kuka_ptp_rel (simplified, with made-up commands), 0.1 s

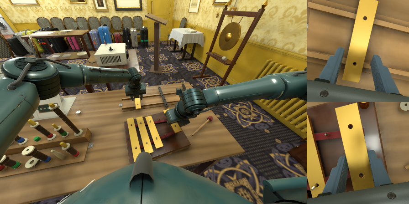R joints 98 44 -109 130 -115 71 -103, 395 -124 101, 33 8 -94, 25 -97 0, 33. L joints 96 10 -117 68 87 -60 69, 613 61 71, 34 4 -94, 12 -99 0, 45. Torso joints 310. Base. Camera 112 -7 503, 73 -6 -69, -8 -100 0

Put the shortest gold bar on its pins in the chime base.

R: PTP_REL {A1 -0.01, A2 0.09, A3 0.01, A4 0.19, A5 -0.05, A6 0.07, A7 0.09}
R: GRIP(0.0)
L: PTP_REL {A1 -0.05, A2 0.00, A3 0.00, A4 -0.05, A5 -0.02, A6 0.03, A7 -0.03}
